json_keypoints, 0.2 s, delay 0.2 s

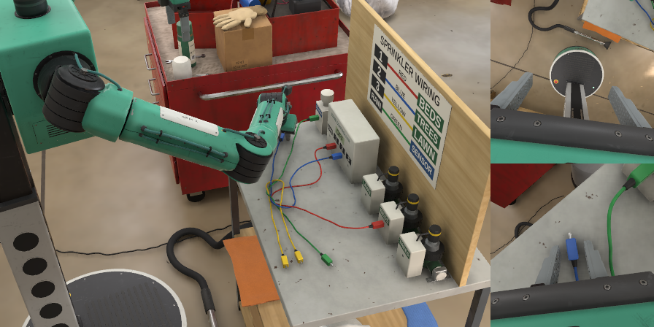R 685 -2 16, 32 38 -87, 76 -65 0, 34. L 430 124 391, 0 0 -100, 0 -100 0, 110. Base. Camera -29 -1411 1167, 30 72 -62, 91 -41 -4
{"right": {"points": [645.9, -47.7, 120.4, 664.3, 15.5, 16.5, 705.1, -19.6, 16.3]}, "left": {"points": [430.1, 123.4, 511.3, 429.9, 58.6, 391.2, 429.9, 188.6, 391.4]}, "base": [0.0, 0.0, 0.000]}

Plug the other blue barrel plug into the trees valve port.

{"right": {"points": [645.8, -47.0, 120.1, 677.1, 5.2, 16.2, 692.3, -7.8, 16.1]}, "left": {"points": [430.3, 123.4, 511.3, 430.0, 58.6, 391.2, 429.9, 188.6, 391.3]}, "base": [0.1, 0.0, 0.000]}
